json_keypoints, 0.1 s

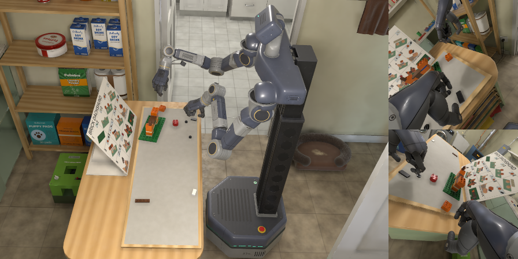R 539 -247 922, 0 1 -100, 33 94 0, 19, tips 17 23 106, 17 71 107, 6 43 75, -10 40 66, -21 39 60. L 361 -86 898, 0 1 -100, -96 27 0, 23, tips 16 -20 106, 17 -73 107, 6 -43 74, -10 -40 66, -21 -39 59. Base. Camera 398 1504 2253, -2 -74 -67, -100 -1 4
{"right": {"points": [539.4, -247.7, 1041.9, 532.7, -265.4, 921.8, 545.6, -228.7, 922.0], "thumb": [16.6, 23.2, 106.2], "index": [16.9, 70.9, 107.1], "middle": [6.3, 43.4, 74.7], "ring": [-9.7, 40.4, 66.1], "little": [-20.8, 38.7, 59.6]}, "left": {"points": [360.9, -87.1, 1017.6, 340.1, -80.2, 897.7, 381.4, -91.8, 897.5], "thumb": [15.9, -20.2, 106.0], "index": [16.8, -72.8, 107.3], "middle": [6.4, -43.5, 73.8], "ring": [-9.7, -39.9, 65.8], "little": [-21.4, -38.9, 59.4]}, "base": [0.0, 0.0, 0.000]}

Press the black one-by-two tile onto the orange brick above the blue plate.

{"right": {"points": [539.6, -246.7, 1042.4, 532.8, -264.6, 922.4, 545.7, -227.8, 922.5], "thumb": [16.6, 23.1, 105.7], "index": [16.9, 71.0, 107.2], "middle": [6.9, 43.4, 74.3], "ring": [-9.8, 40.5, 66.3], "little": [-21.3, 38.7, 59.7]}, "left": {"points": [359.7, -89.9, 1016.6, 339.2, -84.3, 896.6, 380.4, -95.9, 896.6], "thumb": [16.4, -21.0, 106.8], "index": [16.8, -72.9, 107.4], "middle": [6.5, -43.5, 73.9], "ring": [-9.7, -39.9, 65.5], "little": [-21.3, -39.0, 59.9]}}
